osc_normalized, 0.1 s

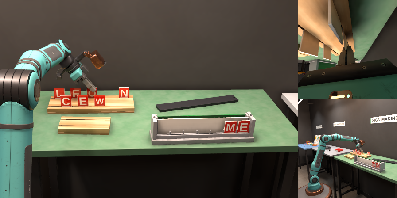R 743 -404 70, -16 -61 -77, 97 -26 0, 3. Base. Camera -909 -57 826, 85 -31 -43, -33 -94 3

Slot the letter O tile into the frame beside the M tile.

[-0.006, -0.002, 0.094, 0.000, 0.000, 0.000, 1.00, 0.000, 0.000, 0.000]
